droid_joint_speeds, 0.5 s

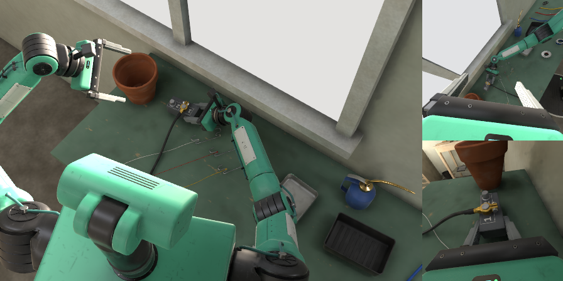R joints 38 -1 -36 49 -103 49 -72, 714 99 31, 24 82 -51, 96 -28 0, 50. L joints 56 54 -25 126 92 -83 147, 514 196 483, 37 -64 -68, -90 -7 -42, 110. Torso joints 802. Base. Camera -120 -200 1409, 47 13 -87, 21 -98 -4

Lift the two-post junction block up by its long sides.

[-0.14, 0.17, -0.12, 0.89, -0.52, 0.06, 0.97, 0.64, 0.00, -0.02, -0.03, 0.01, -0.04, 0.01, 0.04, 0.05, 0.002, 0.000, 0.000, 0.000]
